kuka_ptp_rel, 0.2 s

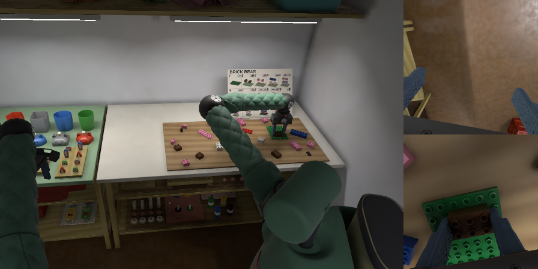R joints 107 47 89 95 -100 -78 -67, 53 -1003 33, 0 0 -100, 96 28 0, 46. L joints 113 15 -93 71 110 -99 58, 865 -51 325, 0 0 -100, 0 100 0, 110. Torso joints 453. Base. Camera 268 563 1071, 12 -81 -58, -98 -18 6

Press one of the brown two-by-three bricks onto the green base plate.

R: PTP_REL {A1 0.35, A2 -0.21, A3 -0.92, A4 0.21, A5 -0.14, A6 -0.76, A7 -0.13}
R: GRIP(61.3)
L: PTP_REL {A1 -0.01, A2 0.22, A3 0.03, A4 0.19, A5 0.01, A6 0.06, A7 -0.02}
